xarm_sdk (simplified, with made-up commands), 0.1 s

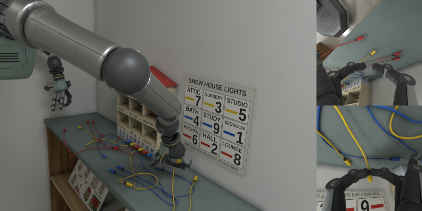R 567 -266 56, 40 30 -86, -55 83 3, 1, tips 0 -10 129, 23 93 138, 0 8 130, -23 90 138. L 346 474 132, 19 -17 -97, 64 77 0, 12, tips 0 15 129, 23 -102 129, 0 -14 131, -23 -103 129. Base. Camera -3 -1067 542, 50 83 -25, 86 -51 4
right.set_servo_cartesian([567.5, -265.8, 56.4, 177.9, 30.2, -147.4])
right.set_gripper_position(7)
right.move_thumb(0.0, -10.5, 128.8)
right.move_index(23.0, 92.5, 137.5)
right.move_middle(0.0, 8.3, 130.5)
right.move_ring(-23.0, 90.4, 138.2)
left.set_servo_cartesian([345.6, 473.9, 131.8, -179.8, 14.9, 140.0])
left.set_gripper_position(79)
left.move_thumb(0.0, 15.4, 128.8)
left.move_index(23.0, -102.2, 129.4)
left.move_middle(0.0, -14.1, 131.1)
left.move_ring(-23.0, -102.8, 128.9)
base.move(0.0, 0.0, 0.0)

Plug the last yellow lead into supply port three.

right.set_servo_cartesian([545.0, -215.6, 58.7, 178.1, 30.6, -150.3])
right.set_gripper_position(0)
right.move_thumb(0.0, -8.2, 127.4)
right.move_index(23.0, 94.9, 135.8)
right.move_middle(0.0, 5.2, 128.5)
right.move_ring(-23.0, 90.3, 138.3)
left.set_servo_cartesian([346.9, 474.8, 130.9, -179.7, 14.9, 140.1])
left.move_thumb(0.0, 15.3, 128.9)
left.move_index(23.0, -102.7, 129.7)
left.move_middle(0.0, -14.6, 131.1)
base.move(0.1, 0.0, 0.0)
